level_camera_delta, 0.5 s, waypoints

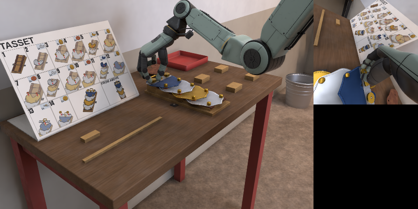R -17 410 1087, 0 100 0, -99 0 -17, 14, tips 19 39 148, 31 72 150, 8 72 149, -13 50 71. Base. Camera 1277, 0 43 90, 100 1 0

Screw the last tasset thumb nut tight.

R500500500501539500486t505530488i496484494m500485493r500502496
